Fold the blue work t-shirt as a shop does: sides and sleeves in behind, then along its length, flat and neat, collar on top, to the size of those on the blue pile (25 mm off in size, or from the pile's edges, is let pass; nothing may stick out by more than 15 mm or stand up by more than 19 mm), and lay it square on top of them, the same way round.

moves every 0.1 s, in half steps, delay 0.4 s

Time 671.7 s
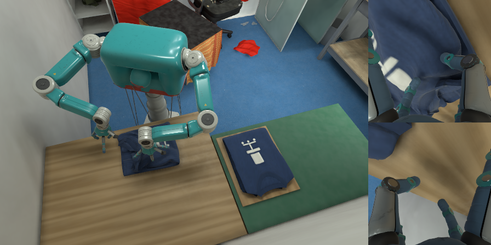C560 R386766379473596492406472479044t500471623i597500608m500529623r410500614e336693410 L455767354498600500532501405048t500531623i596500609m500469623r407500611e527706370

L486506498500494502500
L483504496
L479504495500498500500
L477504493498498500500
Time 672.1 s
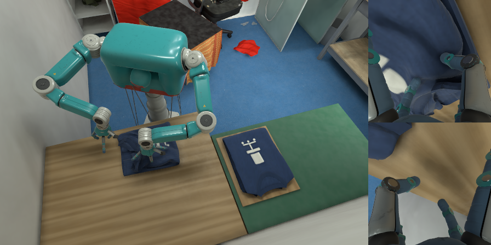C560 R386766379473596492406472479044t500471623i597500608m500529623r410500614e336693410 L453771354494600498537500407048t500531623i596500609m500469623r407500611e526710371

L477502493498496500500
L479500493
L478498491
L478498489
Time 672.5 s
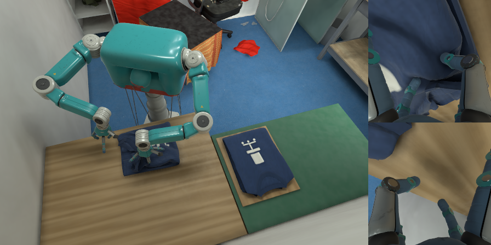C560 R386766379473596492406472479044t500471623i597500608m500529623r410500614e336693410 L448773353494600498540501408048t500531623i596500609m500469623r407500611e522711371

L478498491
L478498491t500499500
L476498491
L476498489
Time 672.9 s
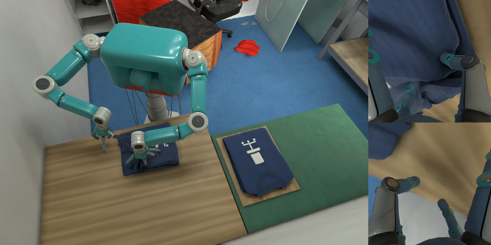C560 R386766379473596492406472479044t500471623i597500608m500529623r410500614e336693410 L443773350494600498541500409048t500531623i596500609m500469623r407500611e517711371

L476498489
L478498489
L476498491t500501500
L476498489
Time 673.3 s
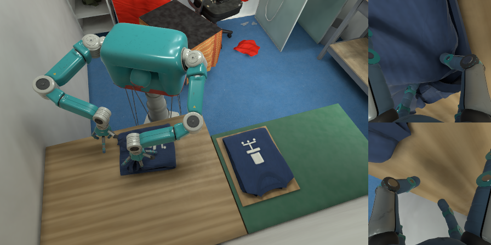C560 R386766379473596492406472479044t500471623i597500608m500529623r410500614e336693410 L438774348494600498541500409047t500530623i596500609m500469623r407500611e511711371

L476498489
L476498489498500502500
L474498488
L472498488498502502500
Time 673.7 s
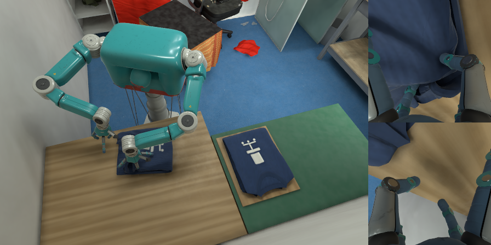C560 R386766379473596492406472479044t500471623i597500608m500529623r410500614e336693410 L433774346494600498541501409047t500530623i596500609m500469623r407500611e505711371

L472496488
L472496488
L472498488
L472498488498502502500
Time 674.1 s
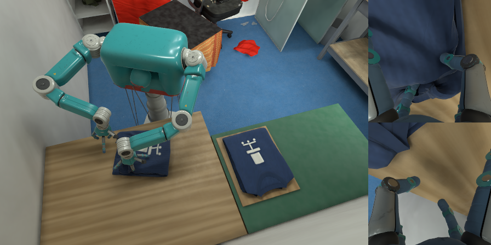C560 R386766379473596492406472479044t500471623i597500608m500529623r410500614e336693410 L427774343493600498541501409047t500530623i596500609m500469623r407500611e496710373

L472498488
L474498488
L476498489498502502500
L478496491
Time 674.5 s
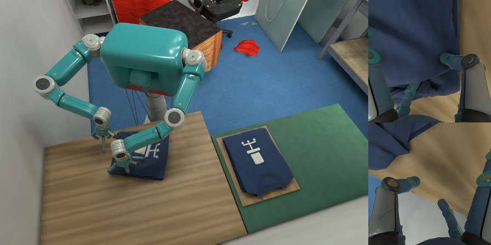C560 R386766379473596492406472479044t500471623i597500608m500529623r410500614e336693410 L422774340492600498540501408048t500530623i596500609m500469623r407500611e490709375

L483496492
L485496494
L489492496498502502500
L491486497499502504500
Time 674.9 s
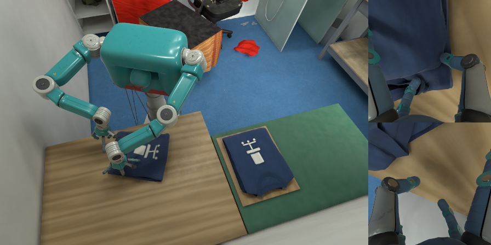C560 R386766379473596492406472479044t500471623i597500608m500529623r410500614e336693410 L416775337491600497539501408048t500531623i596500609m500469623r407500611e481708378

L494476499499500504500
L494468499499500504500
L496468501499500504500
L498472502499500504500
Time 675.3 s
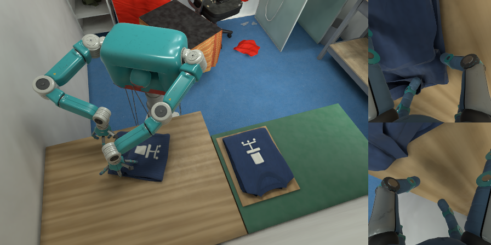C560 R386766379473596492406472479044t500471623i597500608m500529623r410500614e336693410 L413774336489599497538501407048t500531623i596500609m500469623r407500611e474706381

L500478502
L498486502
hold
L500496502
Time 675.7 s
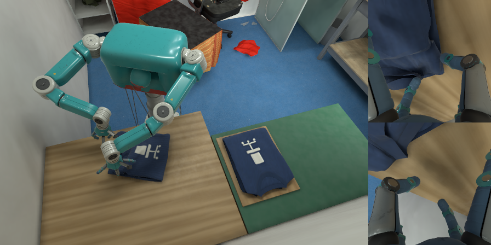C560 R386766379473596492406472479044t500471623i597500608m500529623r410500614e336693410 L412768336486599496538501407048t500531623i596500609m500469623r407500611e477704380

hold
hold
hold
hold
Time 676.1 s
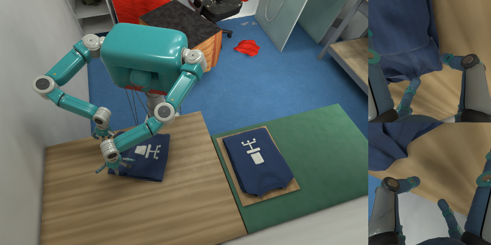C560 R386766379473596492406472479044t500471623i597500608m500529623r410500614e336693410 L411766336486599496538501407048t500531623i596500609m500469623r407500611e478703378

R498494500 L505496503
R496490501500502498500 L507492507500502498500
R494484503501502496500 L512486510501506496500
R491478505501500494500 L517482516501508494500
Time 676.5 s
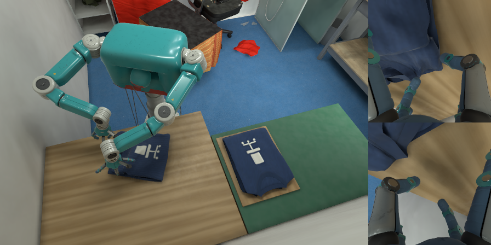C560 R386766379473596492406472479044t500471623i597500608m500529623r410500614e336693410 L411766336486599496538501407048t500531623i596500609m500469623r407500611e478703378

R486470504501500492500 L523478521501512492500
R482464505503500491500 L528478524502514490500
R482462505502500490500 L528480526502514488500
R482462505502502490500 L528484528502514488500
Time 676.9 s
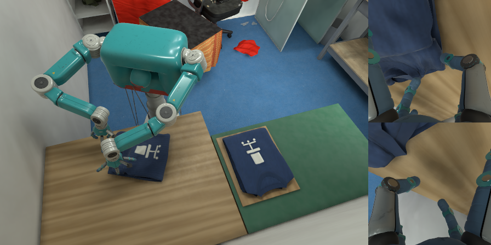C560 R385764379475597493406474479044t500471623i597500608m500529623r410500614e335692411 L413764337488599497535501406048t500531623i596500609m500469623r407500611e480703377

R484462504502502490500 L528488528502516490500
R486460504502502490500 L528494526503518493500
R486460504503502491500 L528498528501518496500
R486460504503504491500 L527498530500518498500
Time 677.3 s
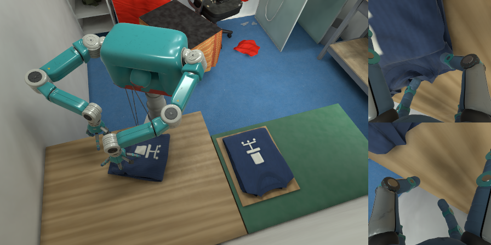C560 R382757380483598494404482479044t500471623i597500608m500529623r410500614e329688416 L419760342496600498525500403048t500531623i596500609m500469623r407500611e486701374

R486460504503506491500 L527498528500520500500
R488460504503504491500 L527500528500520500500
R488460504503504491500 L525504529502518500500
R488462504503504491500 L522504527502518500500
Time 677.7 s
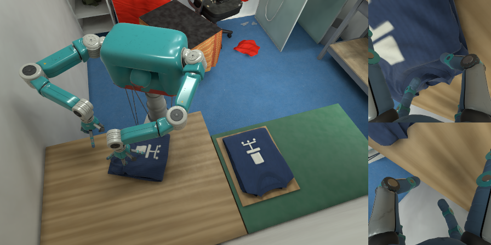C560 R378749381490599497403489480044t500471623i597500608m500529623r410500614e324684420 L425759348500600500512500401048t500531623i596500609m500469623r407500611e492701372

R492468503501504494500 L520504523500516500500
R494474503501504496500 L515506520500512500500
R496480503 L510504515500508500500
R496488503500500498500 L505500507500504500500
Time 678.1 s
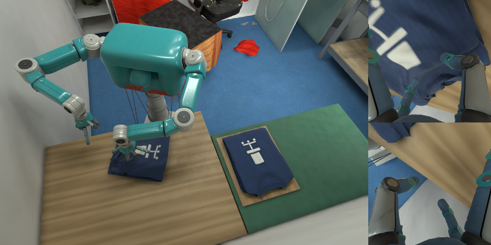C560 R376740381496600499401496484044t500471623i597500608m500529623r410500614e320680425 L431760354500600500498500400048t500531623i596500609m500469623r407500611e500702370

R498494502500500498500 L503498504
R500496502
hold
hold
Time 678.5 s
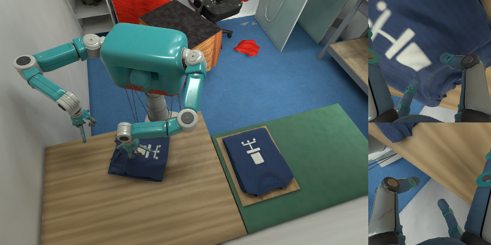C560 R374736381499600500401499485044t500471623i597500608m500529623r410500614e319678427 L433762357500600500489499401048t500531623i596500609m500469623r407500611e504703369

Lt500502501i499500501m500498501r498500498
Lt500512503i494500505m500488503r503500502
Lt500525503i486500510m500473503r511500507
Lt500536500i480500513m500464500r517500510
Li482500510m500469497r515500507
Lt500518496r508500503
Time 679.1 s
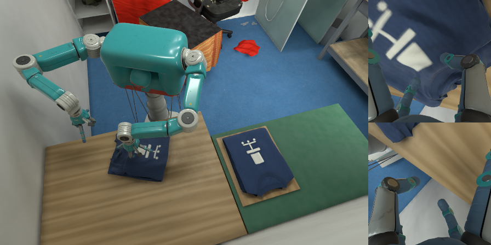C560 R374735381500600500401500486044t500471623i597500608m500529623r410500614e318677428 L434762357500600500489500401048t500531623i596500609m500469623r407500612e505703369

hold
hold
hold
R502498500500502500500t500505500m500495500r494500495 L502498502500502500500
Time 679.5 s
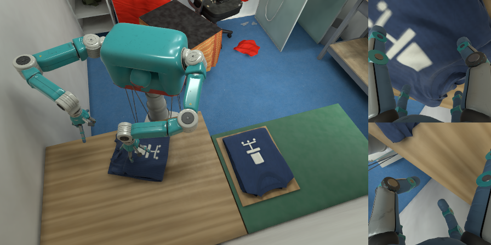C560 R374735381500600500401500486044t500471623i597500608m500529623r410500614e318677428 L434762357500600500489500401122t500568625i576500622m500432625r427500624e505703369

R503500495500504500500
R506504489500508500500t500501500m500499500 L504498501500504500500
R509506482500512500500t500508497i499500501m500488496r498500498 L509498503500508500500
R513508476500516500500t500501500i499500500m500499500r498500498 L510498502500510500500
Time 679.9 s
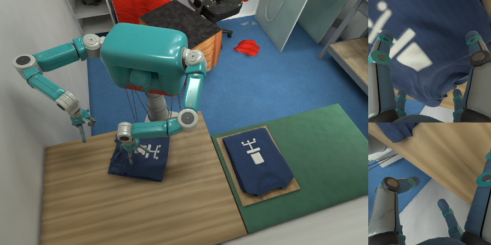C560 R374735381500600500401500486044t500471623i597500608m500529623r410500614e318677428 L434762357500600500489500401126t500573623i573500623m500427623r427500623e505703369

R516512471502518500500t500508497i498500501m500489496r500500499 L512498502500512500500
R518514469502520500500t500498502i501500499m500503502r497500497 L514498502500514500500
R517514467500522500500t500498501 L516498502500516500500
R519514467500524498500i503500497r497500497 L519498503500518500500
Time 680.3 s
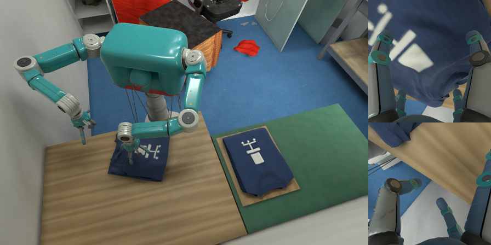C560 R376736379500600500400500491034t500476623i596500608m500524623r405500610e320678425 L435762357500600500485500401126t500573623i573500623m500427623r427500623e506703369

R520516469500524498500i503500497r497500497 L519500503500520500500
R520518469500522500500 L518500501500520500500
R522516468500522500500i502500498m500501500 L516500502500520500500
R522516468500524498500 L516500502500520500500
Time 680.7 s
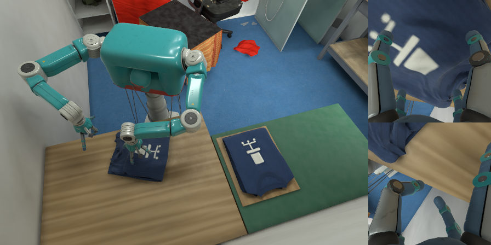C560 R380740371501600502400501509030t500478623i594500610m500521623r407500611e326682418 L438762357500600500473500404126t500573623i573500623m500427623r427500623e510703369

R520516471500524498500 L514502502500520500500
R518518471502522500500i502500498 L514502502500520500500
R520518471502522500500 L516502502500518500500
R522516472500522500500i502500498 L514502502500518500500
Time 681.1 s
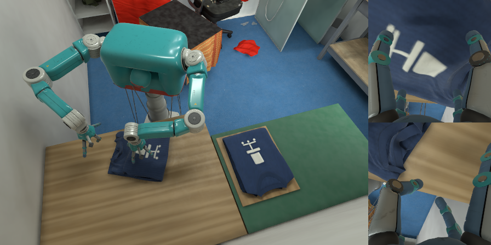C560 R384744364502600502403501524032t500477623i594500611m500523623r407500612e331684414 L441763357500600500461500408126t500573623i573500623m500427623r427500623e513703368

R520516473500522500500i502500498 L512502502500520500500
R520518475500520498500i504500496 L512502502500518500500
R525518476502520498500 L512504502500514500500
R527518478502520500500 L512504502500514500500
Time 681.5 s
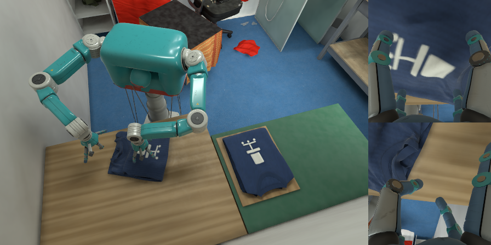C560 R388749357504600504409502541032t500477623i592500612m500523623r407500612e338688409 L445764357500600500447500415126t500573623i573500623m500427623r427500623e516703368

R529518477502518500500 L512506502500514500500
R531520479500518500500 L510508502500512500500
R532520481500518500500 L510510500500512500500
R534520483502520500500 L510510500500512500500
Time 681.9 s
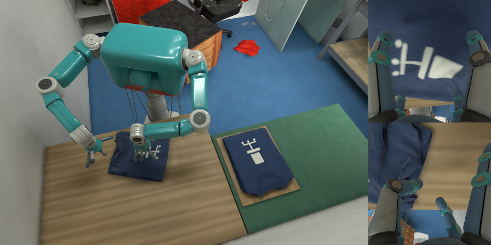C560 R393753351505600504417502556032t500477623i592500612m500523623r407500612e345691405 L447765357500600500437500423126t500573623i573500623m500427623r427500623e519703368

R536520484502520498500 L509510503500512500500
R534518485500518498500 L507510503500510500500
R530516487500516500500 L504508501500508500500
R527514490502512500500 L504506501500508500500
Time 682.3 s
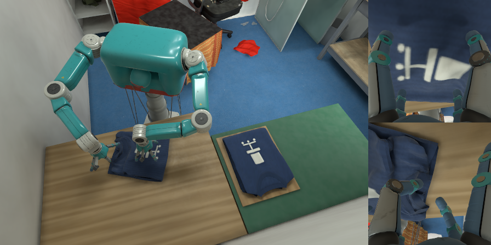C560 R401759346506600505427501568032t500477623i592500612m500523623r407500612e356695401 L450768357500600500428500430126t500573623i573500623m500427623r427500623e521704369

R521510493502510500500 L504504501500506500500
R514504496500508500500
R508502499 L500500502498502500500
hold
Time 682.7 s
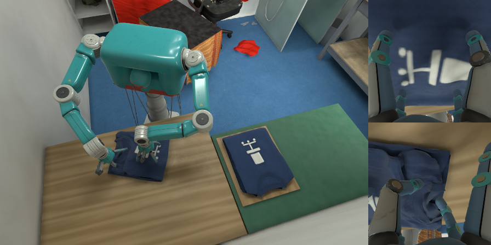C560 R407763343508600506436500577032t500477623i592500612m500523623r407500612e363697399 L451770358500600500424500435126t500573623i573500623m500427623r427500623e522705369

hold
hold
L500502500
L500512500
